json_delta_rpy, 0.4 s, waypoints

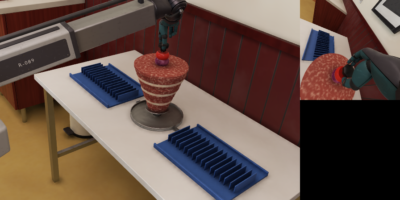R 778 -268 349, 1 -1 -100, 83 55 0, 46, tips 15 17 122, 24 78 123, 6 78 123, -9 32 78, -19 32 70. Base. Camera -418 -869 886, 76 40 -52, 51 -86 7

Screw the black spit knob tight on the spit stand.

{"arm": {"position": {"x": 0.0, "y": -0.2, "z": -0.4}, "rotation": {"roll": 0.1, "pitch": 0.0, "yaw": -1.1}, "grip": 0.35, "thumb": {"thumb_x": 0.0, "thumb_y": 7.6, "thumb_z": 0.0}, "index": {"index_x": 0.0, "index_y": -5.0, "index_z": 0.0}, "middle": {"middle_x": 0.0, "middle_y": -7.6, "middle_z": 0.0}, "ring": {"ring_x": -0.1, "ring_y": -0.1, "ring_z": -0.3}, "little": {"little_x": 1.5, "little_y": -0.2, "little_z": -0.9}}, "base": {"forward": 0.0, "left": 0.5, "turn_left": 0.0}}
